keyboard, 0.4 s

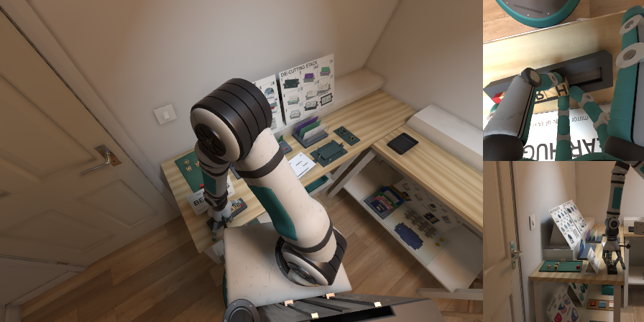R -88 844 267, 0 100 0, -83 0 56, 20, tips 0 -18 147, 100 -32 140, 9 13 146, -11 16 147, -100 -32 139. Base. Camera 1703, 0 82 57, 100 0 0

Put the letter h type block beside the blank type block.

> f3 x15 index 1 -1 -1 middle 1 1 0 little -1 0 0
